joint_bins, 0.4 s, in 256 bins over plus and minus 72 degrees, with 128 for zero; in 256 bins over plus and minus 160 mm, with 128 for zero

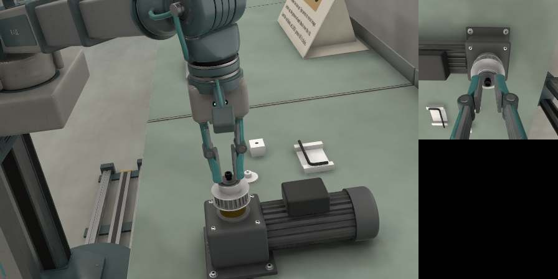R joints 52 100 157 157 0 -100 -146, 520 -598 150, 0 0 -100, -100 -7 0, 17. Torso joints 599. Camera 520 -1158 503, -3 88 -48, 99 -4 -13

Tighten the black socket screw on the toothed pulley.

128 128 128 128 128 128 110 46 128
